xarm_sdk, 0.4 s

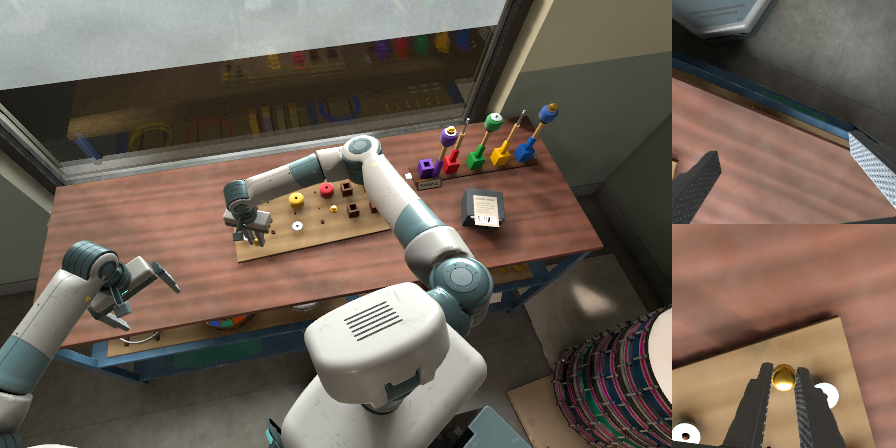R 640 -94 62, 1 0 -100, 82 57 1, 23. L 570 236 252, 0 0 -100, 0 100 0, 128. Base. Camera 42 91 1176, 37 -32 -87, -67 -74 -1
right.set_servo_cartesian([640.5, -94.3, 61.9, 179.7, 0.4, 125.0])
right.set_gripper_position(150)
left.set_servo_cartesian([570.4, 236.0, 252.1, -180.0, -0.2, -180.0])
left.set_gripper_position(850)
base.move(0.0, 0.0, 0.0)

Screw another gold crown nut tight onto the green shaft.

right.set_servo_cartesian([602.6, -186.6, 125.4, 180.1, 0.0, 125.0])
right.set_gripper_position(0)
left.set_servo_cartesian([570.0, 235.0, 252.6, -180.1, -0.1, -180.0])
